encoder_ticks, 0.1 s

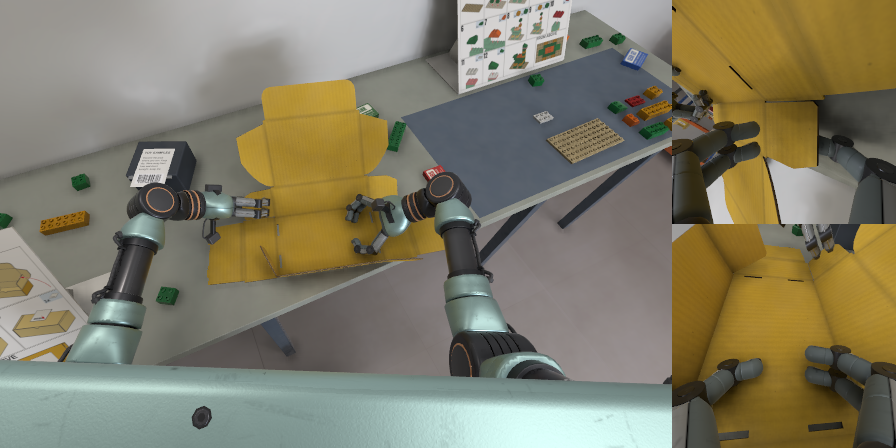R joints 15 -4 75 48 -91 -13, 486 -19 11, -3 79 -62, 97 16 16, 40, tips 0 -29 129, 12 28 131, -12 28 130. L joints 4 18 90 62 -65 -118, 541 200 32, 46 -63 -62, 45 77 -44, 46, tips 0 32 129, 12 -31 131, -12 -31 131. Torso joints 678. Base. Head 2 60. Camera 112 4 683, 50 2 -86, 3 -100 0
2215,1997,2899,2591,1017,1904,40,0,-29,129,12,28,131,-12,28,130,2088,2254,3074,2752,1306,708,46,0,32,129,12,-31,131,-12,-31,131,678,0,0,2048,2070,2730

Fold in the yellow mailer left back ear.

2216,1998,2866,2589,1039,1882,40,0,-27,132,12,28,131,-12,30,133,2054,2249,3147,2733,1297,770,45,0,32,129,12,-31,131,-12,-31,131,677,0,0,2048,2070,2730
